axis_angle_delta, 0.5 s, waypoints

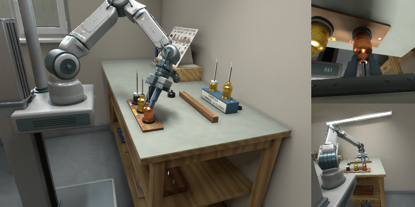R 401 -159 98, -46 -20 -87, 40 -91 0, 24. Base. Camera 215 -931 432, 25 89 -39, 97 -26 2

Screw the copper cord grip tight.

position: -0.1 -0.2 -0.6; rotation: 0.00 0.00 -1.00 48.4; gripper: 1.4
base: 0.0 0.0 0.0
